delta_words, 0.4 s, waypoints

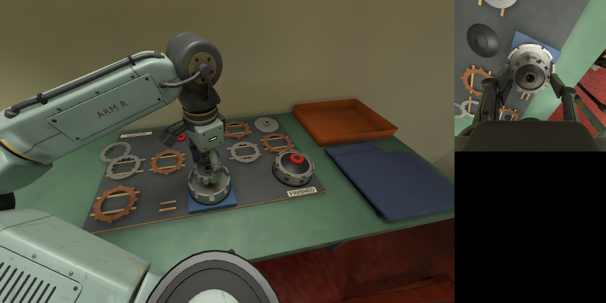R -50 336 280, 0 100 0, 55 0 -84, 73. Base. Camera 1313, 0 71 70, 100 0 0

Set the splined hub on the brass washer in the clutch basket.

R down 10 close 10 B500500500
